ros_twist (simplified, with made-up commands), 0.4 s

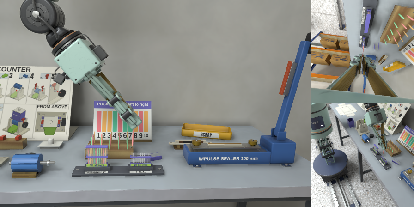R 707 354 153, 65 0 -76, 1 100 1, 3. Camera 698 -339 332, 10 98 -19, 100 -9 3

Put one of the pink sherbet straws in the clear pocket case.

twist: {linear: {x: -0.009, y: 0.002, z: -0.035}, angular: {x: -0.05, y: -0.08, z: 0.01}}
gripper: {position: 0.004}
